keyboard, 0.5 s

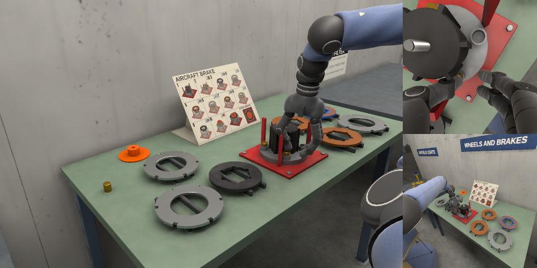R 274 440 868, -6 99 8, 89 9 -45, 25, tips 0 -24 177, 15 23 178, -15 23 178. Base. Camera 513, -2 41 91, 100 4 0

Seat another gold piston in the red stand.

> a20 r9 w10 k3 e1 l2 x1 thumb 0 -2 0
